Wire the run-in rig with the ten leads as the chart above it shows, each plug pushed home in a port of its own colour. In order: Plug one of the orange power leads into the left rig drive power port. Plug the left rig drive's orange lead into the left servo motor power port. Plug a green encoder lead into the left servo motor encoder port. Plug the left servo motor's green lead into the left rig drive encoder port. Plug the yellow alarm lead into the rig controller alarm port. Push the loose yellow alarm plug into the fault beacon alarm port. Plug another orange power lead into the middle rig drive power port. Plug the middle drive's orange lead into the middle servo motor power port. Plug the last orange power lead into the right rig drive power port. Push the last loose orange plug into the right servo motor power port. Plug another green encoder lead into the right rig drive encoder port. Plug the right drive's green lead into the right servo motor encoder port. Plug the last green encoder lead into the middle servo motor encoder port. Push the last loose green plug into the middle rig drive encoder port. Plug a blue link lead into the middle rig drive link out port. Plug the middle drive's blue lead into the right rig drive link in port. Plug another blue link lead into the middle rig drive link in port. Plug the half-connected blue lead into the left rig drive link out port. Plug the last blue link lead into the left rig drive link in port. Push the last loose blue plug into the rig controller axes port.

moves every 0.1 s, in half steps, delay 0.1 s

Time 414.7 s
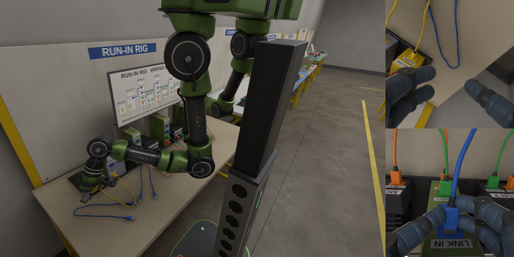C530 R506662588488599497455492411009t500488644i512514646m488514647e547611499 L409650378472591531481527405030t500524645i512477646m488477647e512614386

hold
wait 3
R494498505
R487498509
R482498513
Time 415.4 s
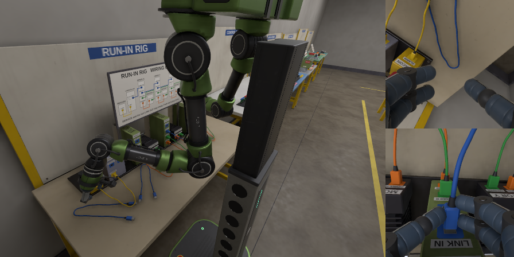C530 R506662588488599497455492411009t500488644i512514646m488514646e547610499 L409650377472591531481527405030t500524645i512477646m488477647e512614386

R479498515
hold
hold
R495498504
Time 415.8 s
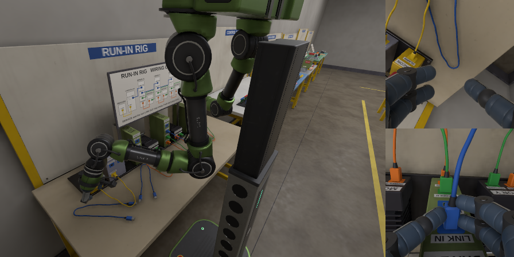C530 R505662589489599497455492411009t500489644i512515646m488514646e546610501 L410650377472591531481527406030t500524645i512477646m488477647e512614386

R502498499
R505498496
R508498494
R508498494
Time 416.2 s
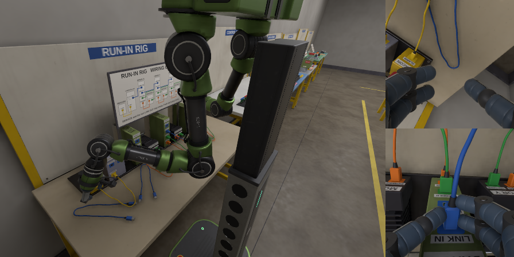C530 R505662589488599497455492411009t500488644i512514646m488514646e547610500 L409651378472591531481527405030t500524645i512477646m488477647e512614386

hold
Rt500509496i500492497m500490496
Rt500510496i500491497m500489496
Rt500511495i500490496m500488495
Rt500513494i500488496m500487495
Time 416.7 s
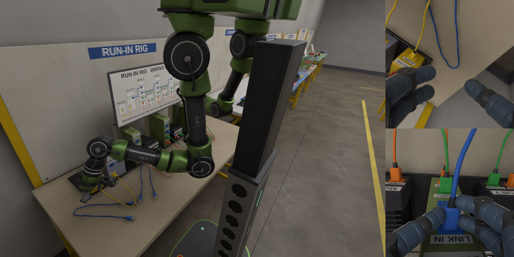C530 R505662589488599498455492411009t500488644i512514646m488514647e547611499 L409651378472591531481527405030t500524645i512477646m488477647e512614386

Rt500514494m500486495
R503498498t500508496i500492497m500491496
R502498499t500498500i500501500m500500499
Rt500491501i500506500m500506500
Rt500490501i500507500m500507500
Rt500492501i500507500m500506500
Rt500497500i500503500m500503500
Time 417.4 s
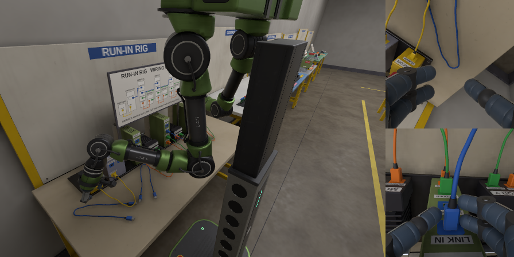C530 R506662589488599498455492411023t500479645i512519646m488520646e547610500 L409650378472591531481527405030t500524645i512477646m488477647e512614386

Rm500501500
Rm500499500
hold
hold
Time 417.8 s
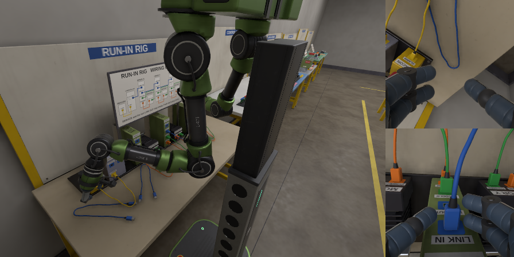C530 R505662589488599498455492411026t500478645i512521646m488521646e547610500 L409651378472591531481527405030t500524645i512477646m488477647e512614386

hold
R502496499
hold
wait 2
R508484491
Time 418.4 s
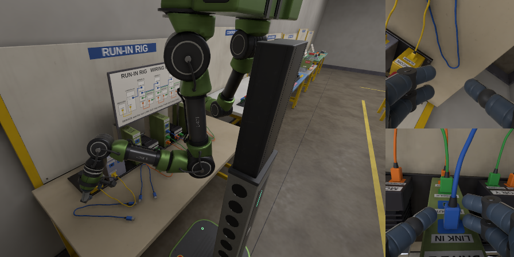C530 R505662589488599498455492411026t500478645i512521646m488520646e547610500 L409651378472591531481527405030t500524645i512477646m488477647e512614386

R518470484
R532460466
R545462447500498500500
R553474414500484500500
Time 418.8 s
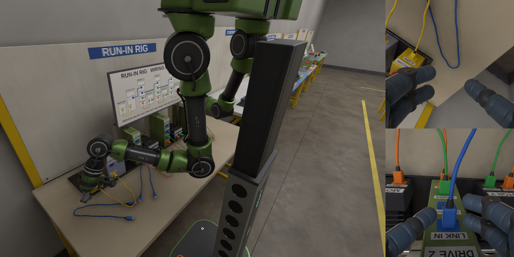C530 R509657585488599498455492411026t500478645i512521646m488520646e549612496 L409651378472591531481527405030t500524645i512477646m488477647e512614386

R555490385502470499500
R550504362502454499500
R540514349503448498500
R517520344503444498500
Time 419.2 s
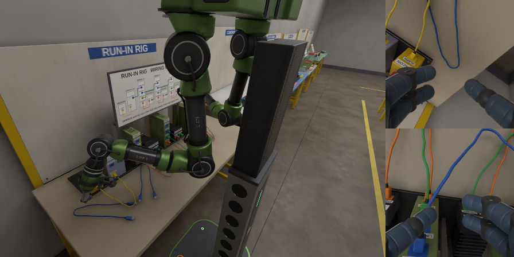C530 R517656566489599497473494404026t500478645i512521646m488520646e560615477 L409650378472591531481527405030t500524645i512477646m488477647e512614386

R491524346503442498500
R460528351502442499500
R439530356502442499500
R427530360501442502500
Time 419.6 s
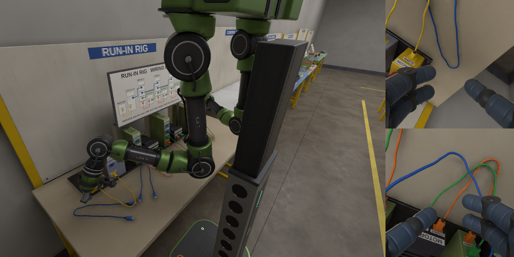C530 R513661543492600496504496400026t500478645i512521646m488520646e572614461 L409651377472591531481527405030t500524645i512477646m488477647e512614386

R422532361501442502500
R421532362500442503500
R420532360498442501500
R420532360498442501500
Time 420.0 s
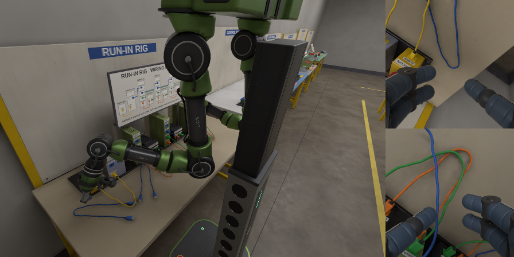C530 R500665521494600495534497406026t500478645i512521646m488520646e582612460 L409651377472591531481527405030t500524645i512477646m488477647e512614386

R420532360498442501500
R420532360500442503500
R418532362500442503500
R417532360497442502500
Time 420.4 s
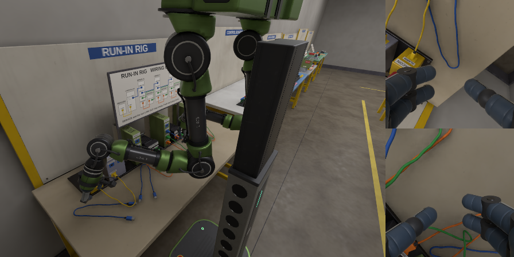C530 R488670500496600494562498421026t500478645i512521646m488520646e584613467 L409651377472591531481527405030t500524645i512477646m488477647e512614386

R417532360497442502500
R417532360497442502500
R417530360497442502500
R417530360497442502500
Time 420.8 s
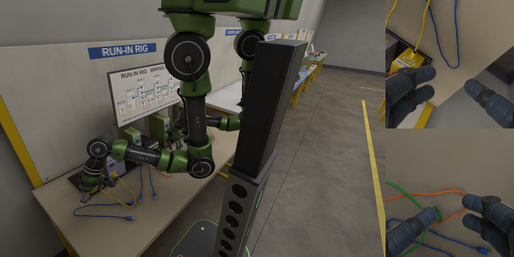C530 R475676479498600492583497444026t500478645i512521646m488520646e577614473 L409651377472591531481527405030t500524645i512477646m488477647e512614386

R418530359495442504500
R418530359495442504500
R418530359495442504500
R417530360495442504500
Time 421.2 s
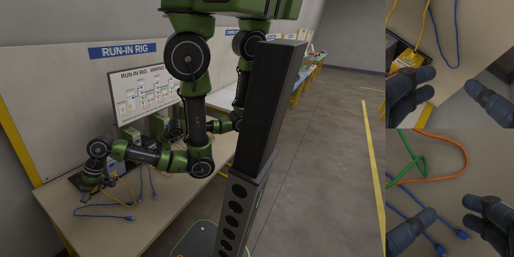C530 R463680457500600490596498473026t500478645i512521646m488520646e564615473 L409651377472591531481527405030t500524645i512477646m488477647e512614386

R417530360495442504500
R417530360495442504500
R418532362495446504500
R424538373495460504500
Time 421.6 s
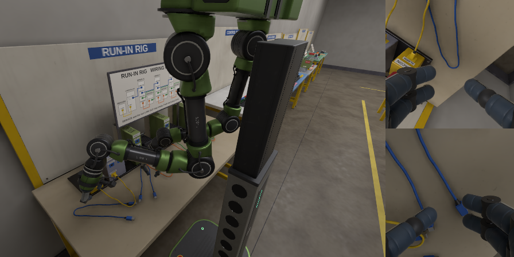C530 R450686436502599489600499504026t500478645i512521646m488520646e548614468 L409651377472591531481527405030t500524645i512477646m488477647e512614386

R433546388
R452552418
R470552450
R488538477
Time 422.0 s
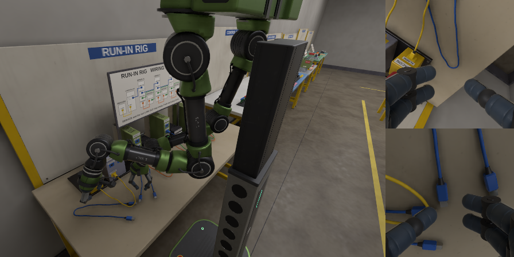C530 R441694421502599488599499514026t500478645i512521646m488520646e533610461 L409651377472591531481527405030t500524645i512477646m488477647e512614386

hold
hold
hold
hold
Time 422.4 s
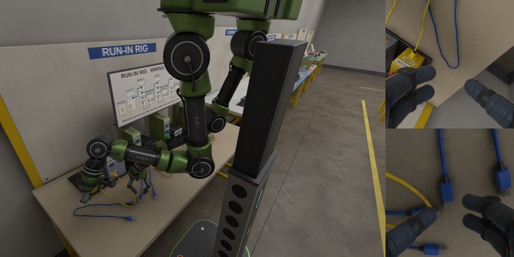C530 R441696420502599488599500514026t500478645i512521646m488520646e531609460 L409651377472591531481527405030t500524645i512477646m488477647e512614386

hold
hold
hold
R501498502
hold
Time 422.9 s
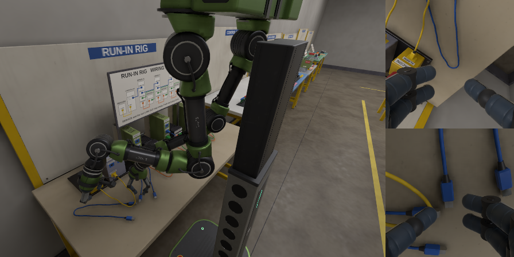C530 R440696420502599488599500514026t500478645i512521646m488520646e531609460 L409651377472591531481527405030t500524645i512477646m488477647e512614386

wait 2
R500514507
R498528511503498500500
R498542514
R498544511
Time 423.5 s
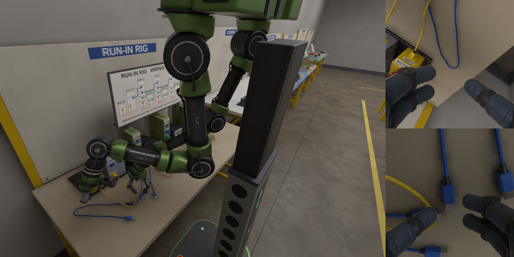C530 R440699421502599488599500514026t500478645i512521646m488520646e529608460 L409651377472591531481527405030t500524645i512477646m488477647e512614386

R500542507
R501536504t500503500i500497500m500496500
R502526503t500504500i500496500
R501516502i500496500m500495500
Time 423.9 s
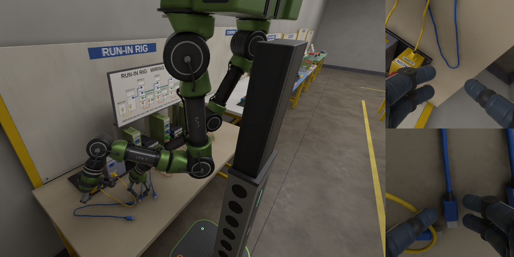C530 R439706422502599489599500514023t500479645i512520646m488519646e525607458 L409651377472591531481527405030t500524645i512477646m488477647e512614386

Rt500504500i500496500m500495500
R503502500t500504500i500496500m500496500
Ri500496500m500495500
Rt500499500i500496500m500500501
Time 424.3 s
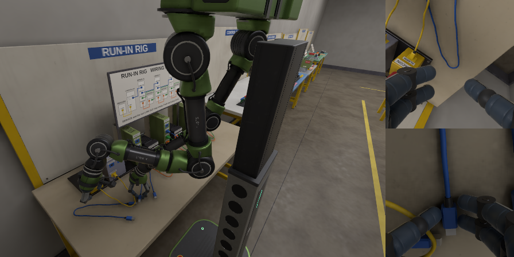C530 R439707422502599489599500514014t500484645i512516646m488514647e524606458 L409651377472591531481527405030t500524645i512477646m488477647e512614386

Ri500496501m500501500
hold
Ri500496500m500500499
R503498500i500495500
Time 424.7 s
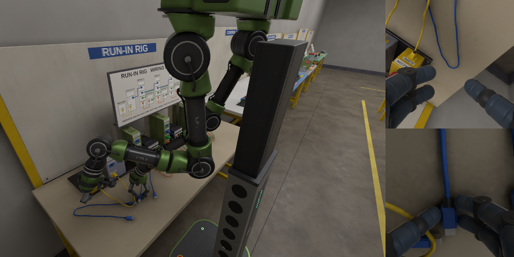C530 R439707422502599489599500514015t500482645i512513647m488515647e524606458 L409651377472591531481527405030t500524645i512477646m488477647e512614386

R503484500t500503499i500497499m500497499
R503466500t500509497i500493497m500492498
R503448500t500515494i500489495m500488496
R504438499t500511496i500492496m500491497
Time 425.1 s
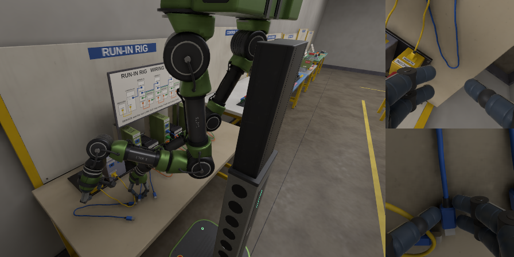C530 R439704422502599489599500514010t500484645i512510646m488512646e527608459 L409651377472591531481527405030t500524645i512477646m488477647e512614386

R509434496498504501500i500492497
R512426489498510501500
R517410483500520500500
R523388473500530500500
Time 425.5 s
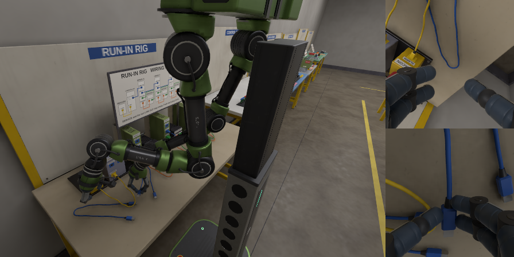C530 R440694421501599488599500512009t500485644i512510646m488512646e533610461 L409651377472591531481527405030t500524645i512477646m488477647e512614386

R528368467500540500500t500510496i500491496
R532354466498546501500t500512495i500490496m500490496
R536344471498548501500t500514494i500489495m500488495
R538340477499550498500i500488495
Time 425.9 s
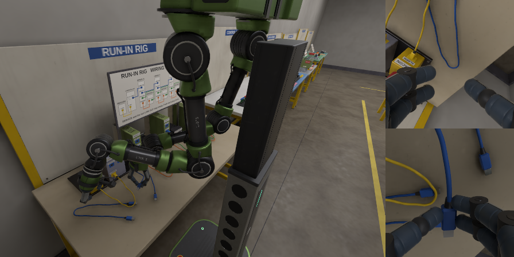C530 R444674416498599488600501491009t500485644i512510646m488512646e540612461 L409651377472591531481527405030t500524645i512477646m488477647e512614386

R538338484499550498500t500514494
R540340493500552497500
R547352513500558500500
R555368541500566500500
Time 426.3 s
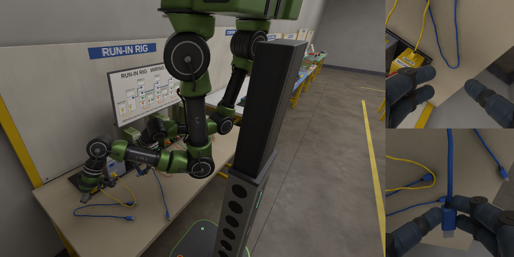C530 R449649414495599488594501465009t500485644i512510646m488512646e540612459 L409651377472591531481527405030t500524645i512477646m488477647e512614386

R567394575498578501500
R576416603495588504500
R579438618492594509500
R580452622486594515500
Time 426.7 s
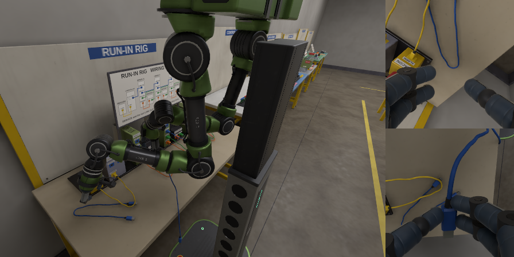C530 R459633425488599489572501430008t500486644i512509646m488512646e545613462 L409651377472591531481527406030t500524645i512477646m488477647e512614386

R579466621479592525500
R577478617472588533500
R574486614466584538500
R573490615463580537500
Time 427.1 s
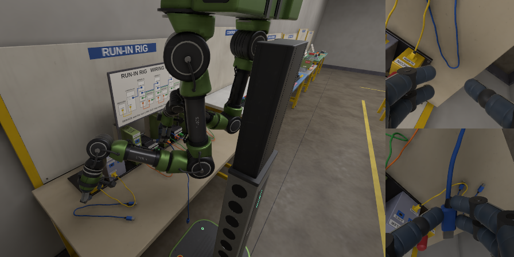C530 R470627443469594487530497405008t500485644i512509646m488512646e561615473 L409651377472591531481527406030t500524645i512477646m488477647e512614386

R567502622473572530500
R560516632487566519500
R554530641501562512500
R549536645508560504500
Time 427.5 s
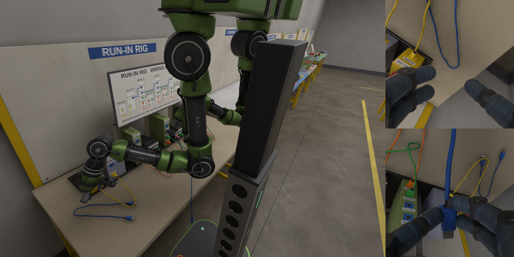C530 R480628463450586490493485401008t500485644i512509646m488512646e580613480 L409650378472591531481527405030t500524645i512477646m488477647e512614386

R545544646508554494500
R541550646504548482500
R535560646499540468500
R529568645494536458500
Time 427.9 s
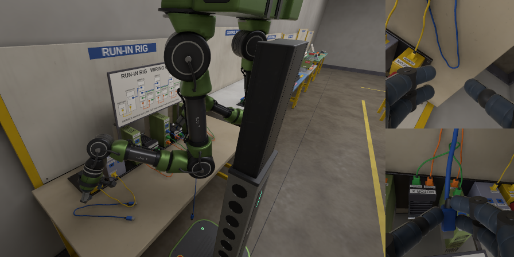C530 R486635486453588507465488407008t500485644i512509646m488512646e587612475 L409650377472591531481527405030t500524645i512477646m488477647e512614386

R513576642491530454500
R493582639491526454500
R468588633492520459500
R450588624494516465500
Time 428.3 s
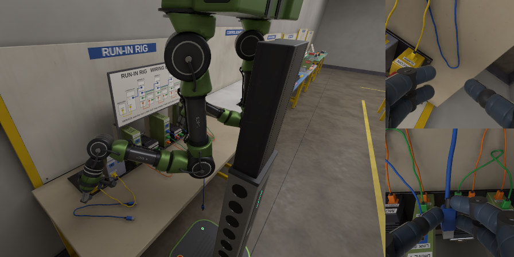C530 R489647508475597508448494415008t500485644i512509646m488512646e572615471 L409650377472591531481527405030t500524645i512477646m488477647e512614386

R434582613497510475500
R426568599498506484500
R429548579
R440526557
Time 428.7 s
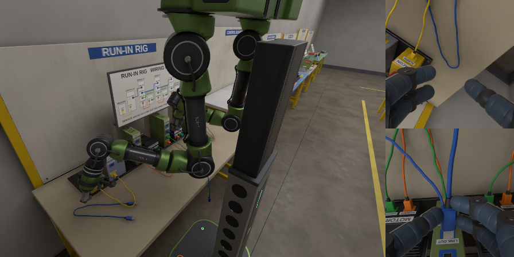C530 R479660525489599507443499418008t500485644i512509646m488512646e553615477 L409651378472591531481527405030t500524645i512477646m488477647e512614386

R460510534502500499500
R480502517
Rt500509497i500493497m500492497
hold
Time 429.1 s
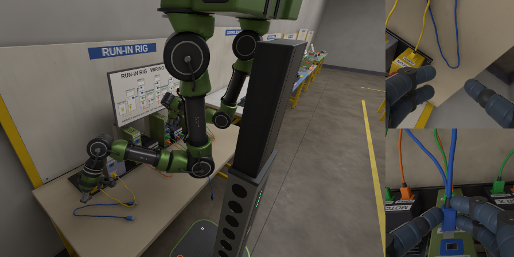C530 R473662531490599507442500418008t500485644i512509646m488512646e547614479 L409651378472591531481527405030t500524645i512477646m488477647e512614386

hold
hold
hold
hold
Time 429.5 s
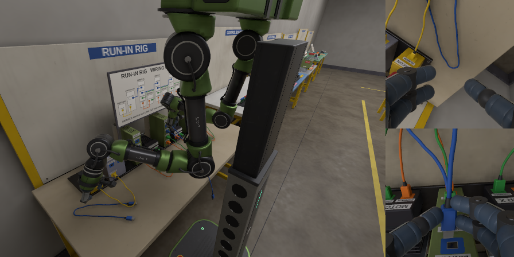C530 R473662531490599507443500418009t500485644i512509646m488512646e547614479 L409651377472591531481527405030t500524645i512477646m488477647e512614386

hold
hold
hold
hold
